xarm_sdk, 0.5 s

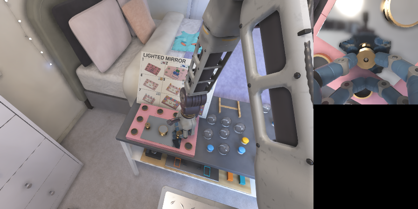R 618 185 51, 0 0 -100, 79 61 0, 20, tips 18 -17 146, 18 19 146, -18 5 142, -18 -6 142. Base. Camera 247 211 672, 62 18 -76, 28 -96 0
arm.set_servo_cartesian([618.2, 185.1, 51.1, 179.8, 0.1, 127.4])
arm.set_gripper_position(135)
arm.move_thumb(18.3, -17.2, 146.3)
arm.move_index(18.4, 18.9, 146.4)
arm.move_middle(-18.4, 4.8, 142.2)
arm.move_ring(-18.4, -6.3, 142.4)
base.move(0.0, 0.0, 0.0)

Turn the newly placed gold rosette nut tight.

arm.set_servo_cartesian([598.4, 183.6, 51.1, 179.8, 0.0, 61.9])
arm.set_gripper_position(38)
arm.move_thumb(18.4, -1.0, 139.3)
arm.move_index(18.4, -5.4, 136.2)
arm.move_middle(-18.4, -7.2, 136.0)
arm.move_ring(-18.4, 5.2, 137.1)
base.move(0.0, -0.2, 0.0)
